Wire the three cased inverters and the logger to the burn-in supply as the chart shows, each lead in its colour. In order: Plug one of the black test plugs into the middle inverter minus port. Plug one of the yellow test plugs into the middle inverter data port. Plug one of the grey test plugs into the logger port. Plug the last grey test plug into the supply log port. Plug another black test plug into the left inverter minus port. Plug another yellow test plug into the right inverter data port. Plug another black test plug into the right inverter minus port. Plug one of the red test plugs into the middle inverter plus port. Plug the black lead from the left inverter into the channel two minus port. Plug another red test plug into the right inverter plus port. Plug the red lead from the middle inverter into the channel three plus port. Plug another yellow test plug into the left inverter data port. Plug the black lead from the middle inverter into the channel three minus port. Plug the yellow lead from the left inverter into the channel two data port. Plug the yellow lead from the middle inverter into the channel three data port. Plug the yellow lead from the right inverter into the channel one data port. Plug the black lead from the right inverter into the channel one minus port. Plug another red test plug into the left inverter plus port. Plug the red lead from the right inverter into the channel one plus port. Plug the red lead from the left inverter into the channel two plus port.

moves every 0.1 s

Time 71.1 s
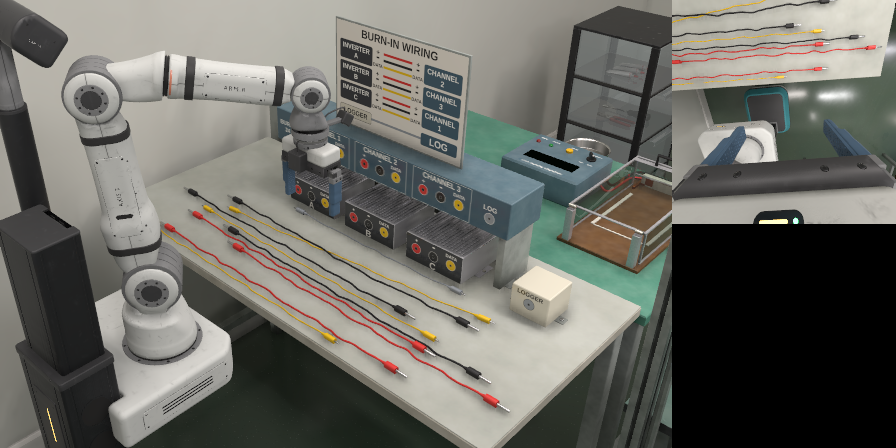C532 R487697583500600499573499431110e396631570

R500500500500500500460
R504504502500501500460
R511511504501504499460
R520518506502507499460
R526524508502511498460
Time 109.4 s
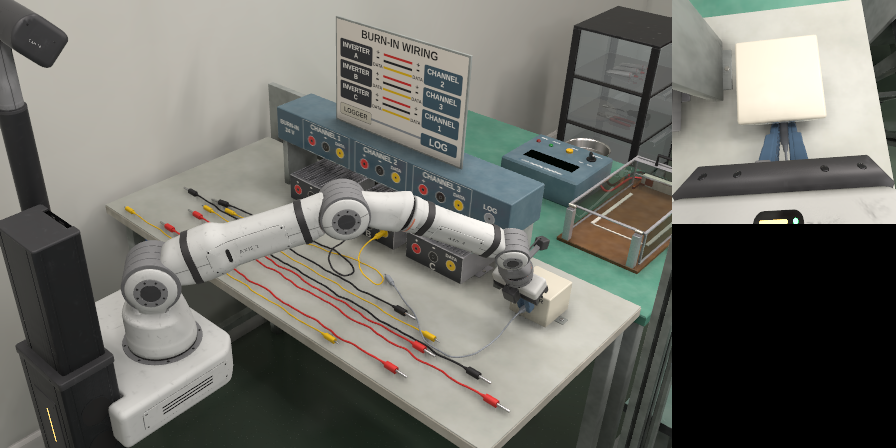C532 R608783611530590531571500430011e502700583

hold
hold
hold
hold
R498496498
R494488495
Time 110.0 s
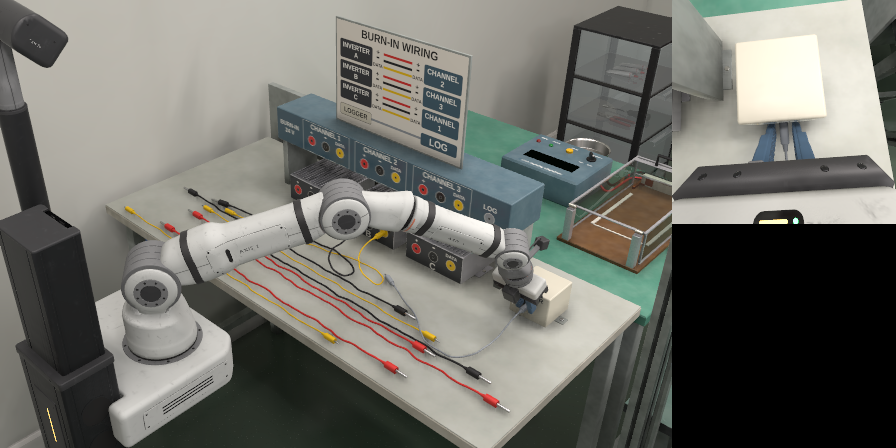C532 R607782611530590531571500430022e502699583

R487480495
R476475500
R466476508500498500500
R460485516499493500500
R459495521499488501500
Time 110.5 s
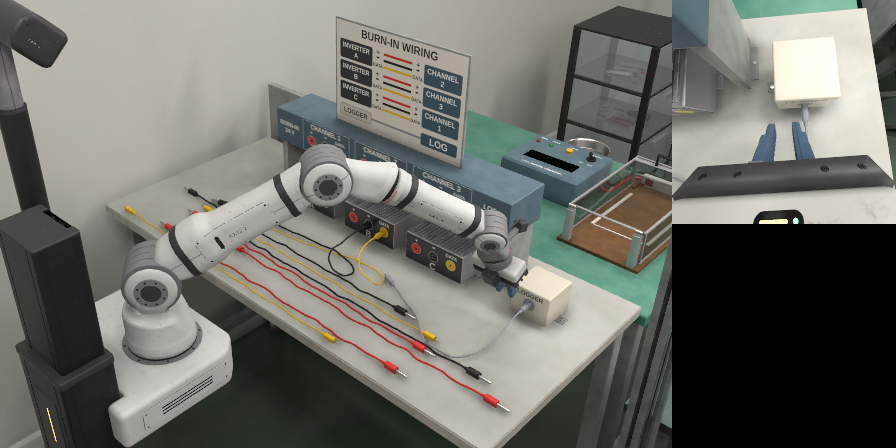C532 R595772612530590532573500432022e493679583

R462500522500483501500
R465501521500481500500
R465501521500481500500
R465501521500481501500
R466501520500481501500
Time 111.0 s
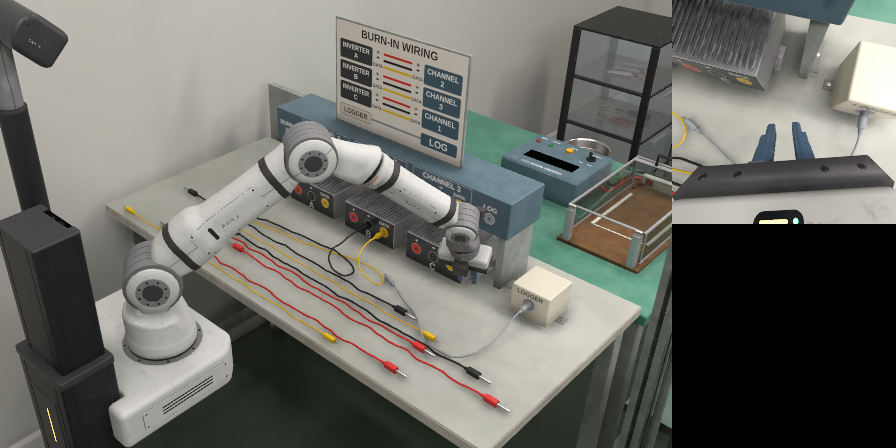C532 R573772625517590540592500462022e486670587

R466502520500481500500
R465502520500481500500
R465502520500481501500
R466502519499481501500
R466503519499481500500
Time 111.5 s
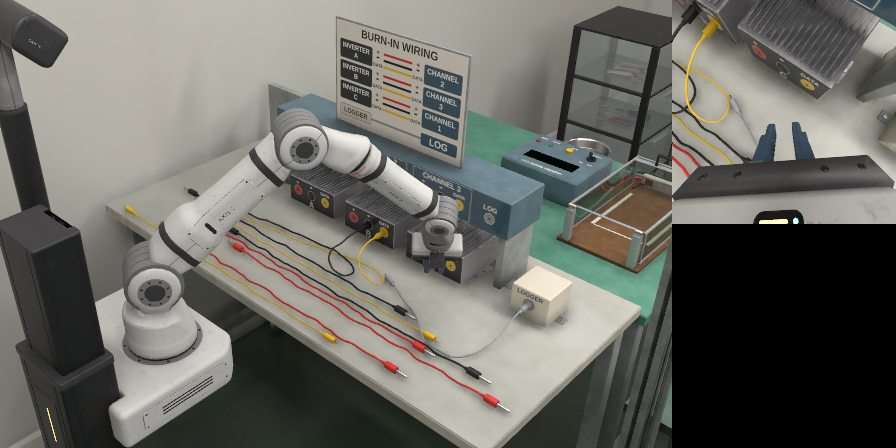C532 R556773635503590543600500493022e481666592

R466504519500481500500
R466506519500482500500
R468508518500484500500
R472510516500488500500
R481512511500493501500
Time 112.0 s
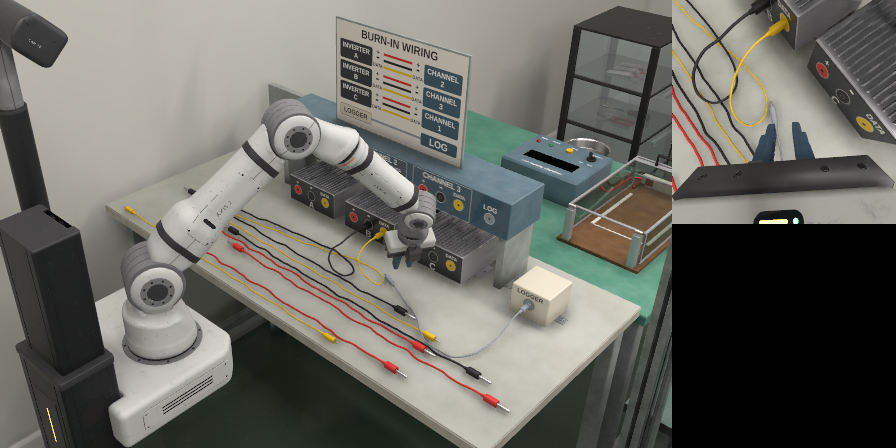C532 R537777646489591541596499528022e477664598

R489511506500497501500
R495506502
hold
hold
hold
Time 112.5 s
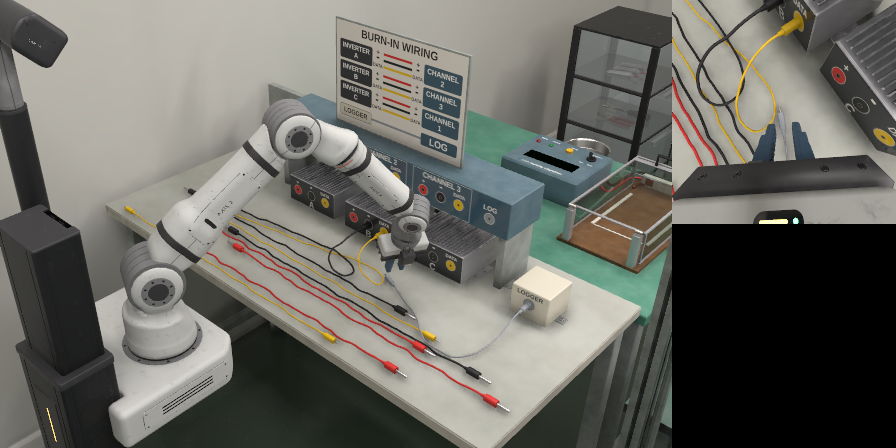C532 R534780647487591540595500530022e478664599

R498505502500498500500
R496511504500496500500
R496517505500496500500
R496519503500496500500
R498516502
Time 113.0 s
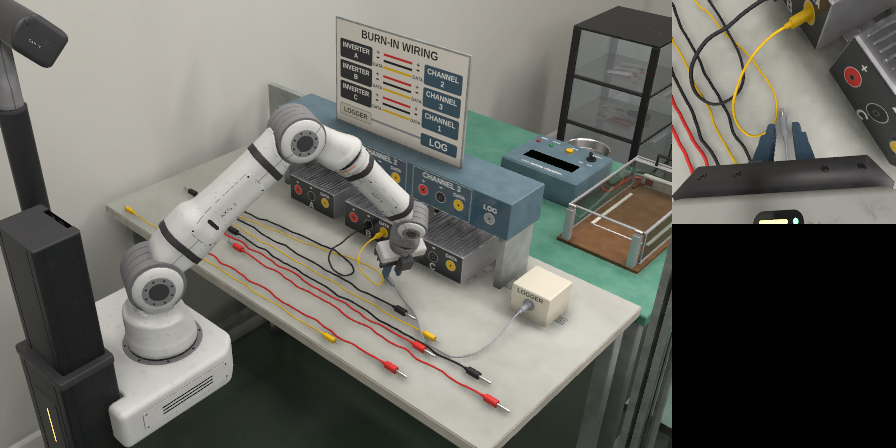C532 R532787649485591539593500536022e480668601

R499511501
R499508500
R500505500
R500504500
R500503500
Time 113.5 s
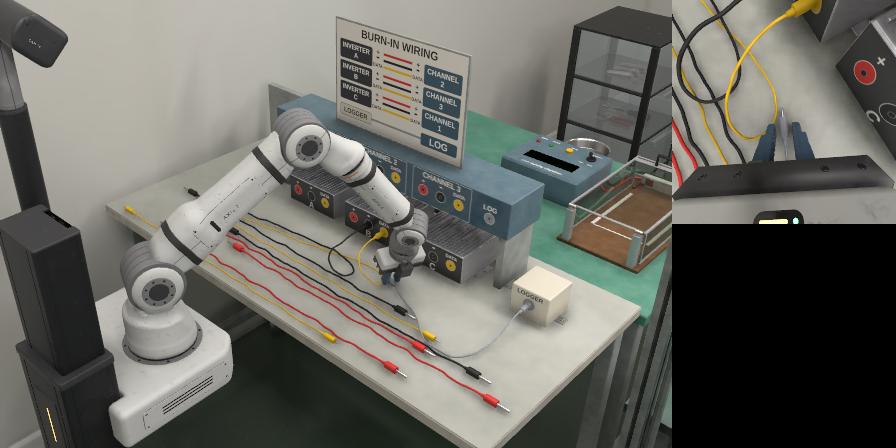C532 R532791649484591539593500536022e482671602

hold
hold
R500500500500500500478
hold
hold
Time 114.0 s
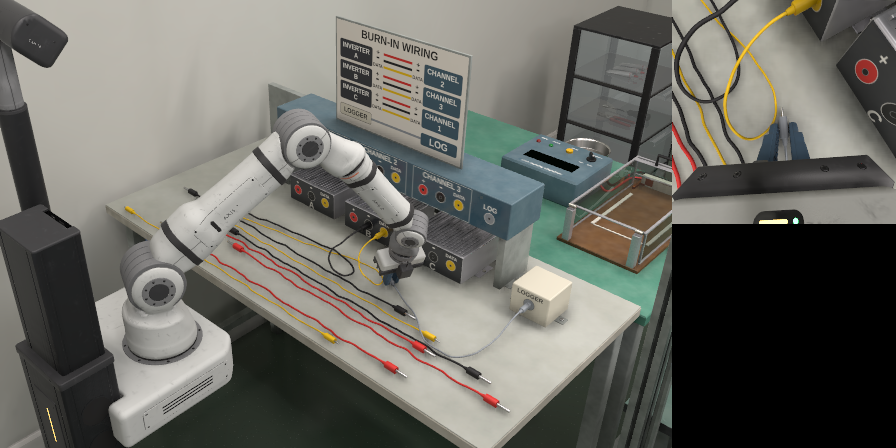C532 R532792649484591539593500536012e482671602

hold
hold
hold
R502491498
R505481497500502500500
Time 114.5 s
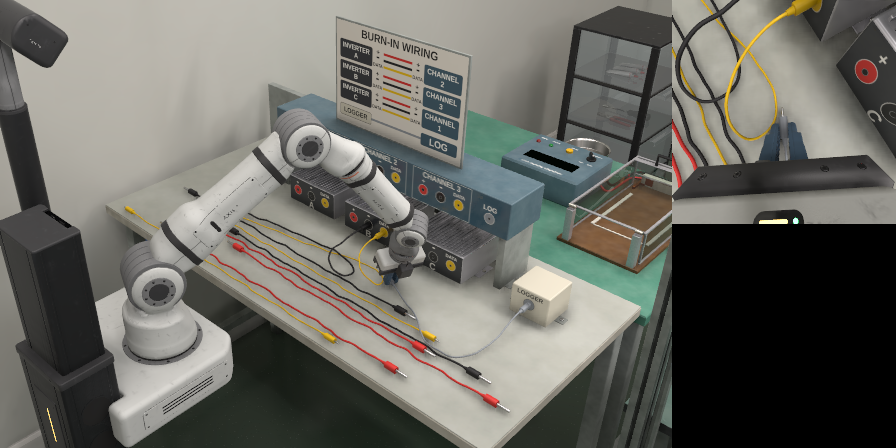C532 R532791649484591539593500536011e482670602

R508472496500507500500
R511469495500512500500
R513469493500515500500
R515470493500517500500
R517471492500518500500
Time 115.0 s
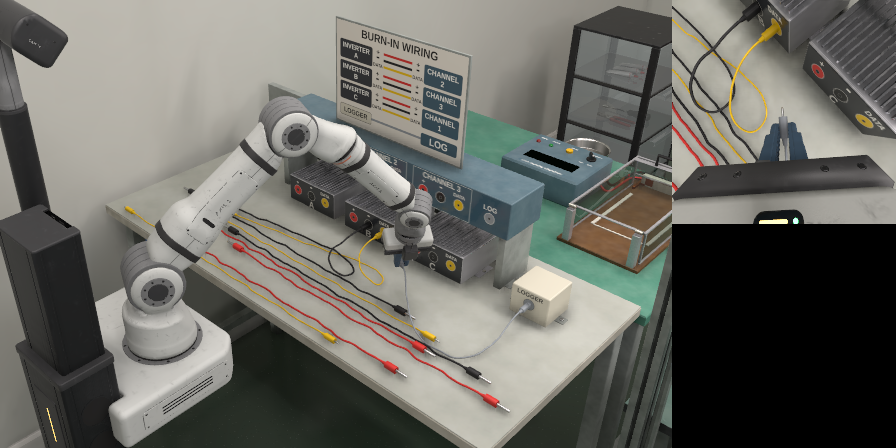C532 R539775646494591542599500514011e476662597

R518472491500518500500
R520474490501519500500
R521475489501519500500
R522477489500518500500
R523478488500518500500
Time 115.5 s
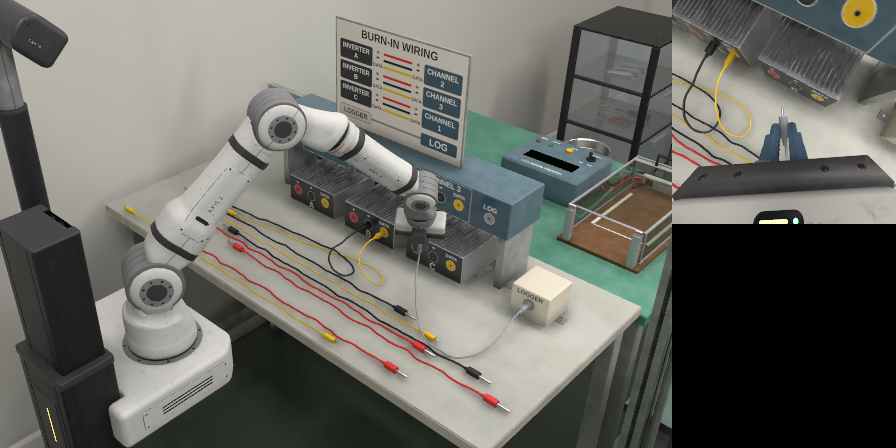C532 R548762641507590542598500482011e471656592

R524479487500518500500
R525480486500518500500
R525481487500518500500
R526481487500518499500
R527481489500518499500
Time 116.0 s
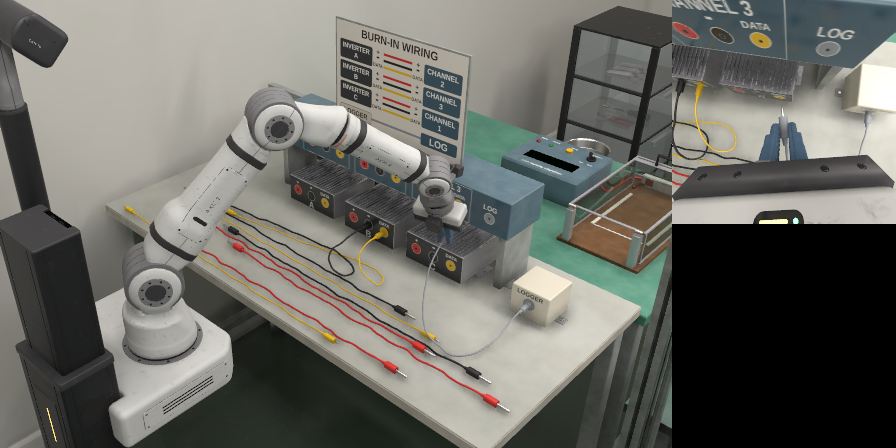C532 R562751634521590538587500450011e470655589

R528484493500518500500
R530491505500514500500
R530498516500508500500
R523501518500504500500
R515501514
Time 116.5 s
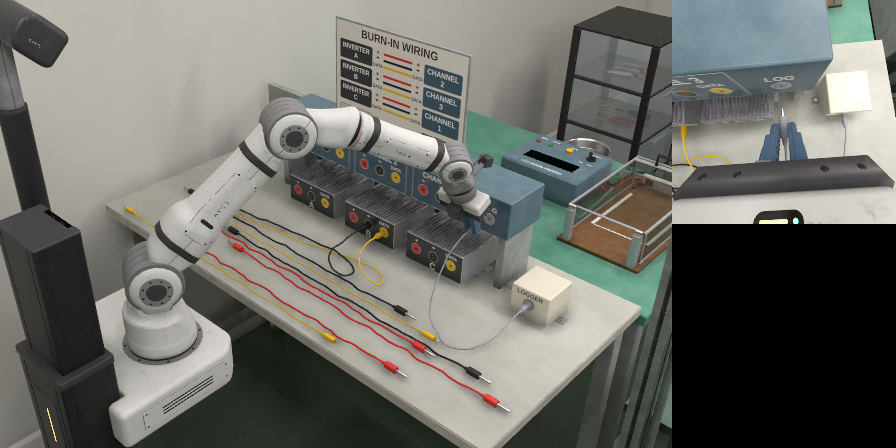C532 R578746637530590531571500430011e477662593

R507500507
hold
hold
hold
R503499504
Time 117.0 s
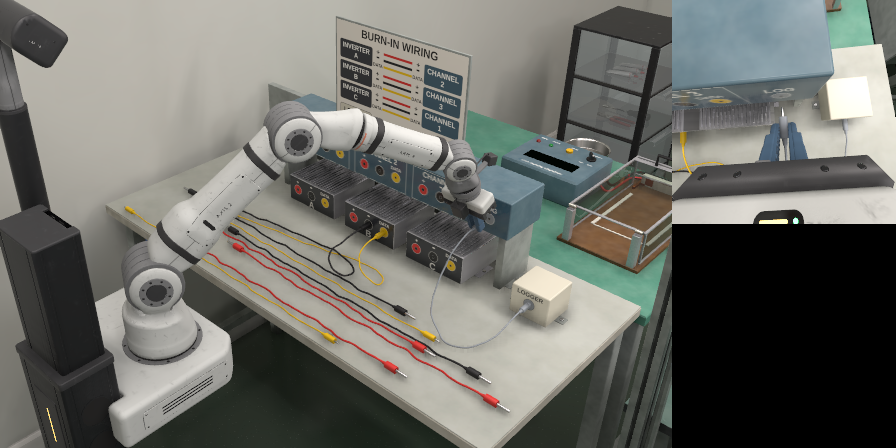C532 R580746638530590531571500430011e478663594

R507499508
R507500508
R506499506
R506499505
R507500506
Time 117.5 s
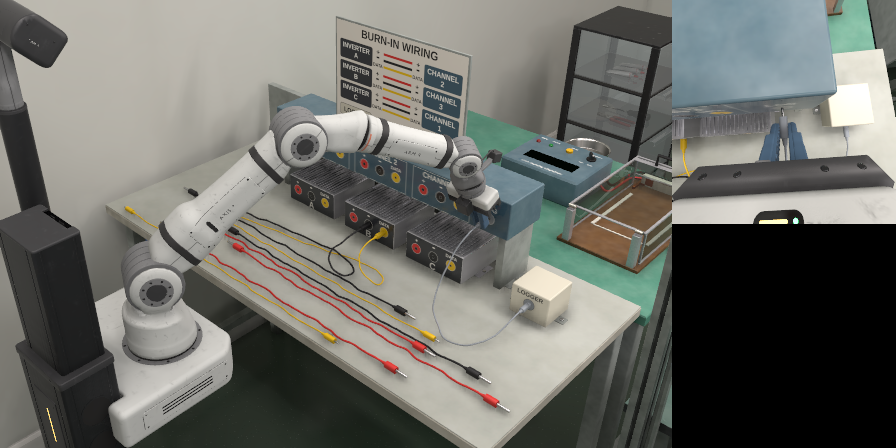C532 R583746642530591530571500430011e481667596

R508499509
R508499509
R507499508
R507499508
hold
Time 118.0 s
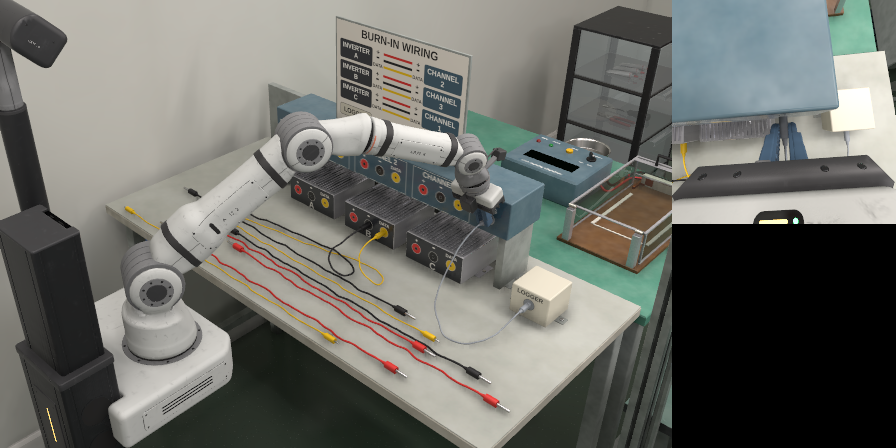C532 R586746644529591530571500430011e484671598

R505499506
hold
hold
R501499502
R498499499
hold
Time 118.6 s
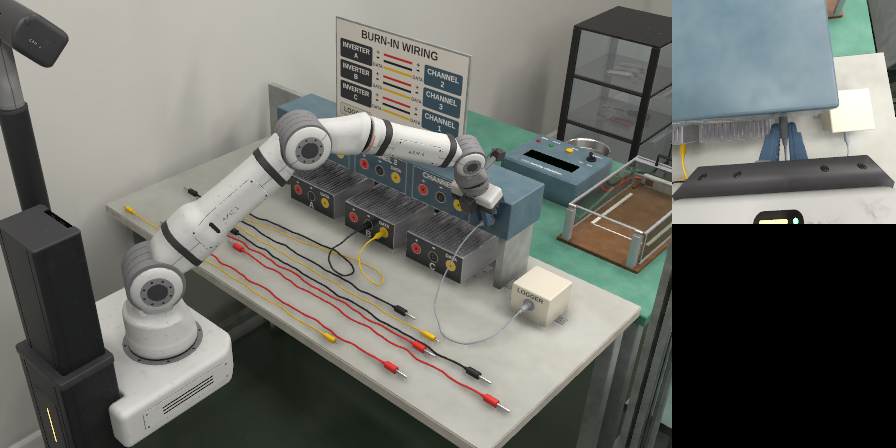C532 R586746644530590531571500430011e483669597

hold
R499499500500500500500
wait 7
R500499500500500500513
hold
hold
